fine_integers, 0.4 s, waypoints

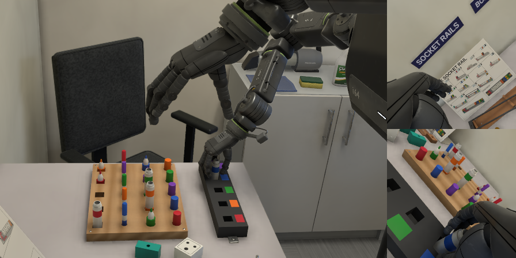R 365 -268 51, 1 -1 -100, 98 19 1, 28, tips 12 19 105, 20 59 105, 5 59 105, -8 34 53, -18 33 48. L 529 265 465, 0 0 -100, -100 0 0, 81, tips 13 10 103, 18 -89 104, 3 -90 105, -11 -90 102, -24 -88 86. Base. Camera 621 836 720, -15 -89 -43, -99 13 7
36473,-26768,5064,19939,24085,26,2764,1206,1897,10482,2023,5910,10539,538,5932,10524,-820,3435,5340,-1767,3306,4836,52883,26534,46514,22203,-22204,-25,8060,1263,1034,10330,1775,-8904,10425,337,-8954,10525,-1056,-9012,10210,-2367,-8787,8574,0,0,0

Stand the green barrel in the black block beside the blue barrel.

36470,-26762,5818,19938,24085,25,2972,1213,1843,10481,2021,6046,10538,535,6071,10522,-819,3332,5540,-1776,3306,4982,52840,26554,46531,22207,-22209,-11,8060,1263,1034,10330,1775,-8904,10425,337,-8954,10525,-1056,-9012,10210,-2367,-8787,8574,-12,-22,-2
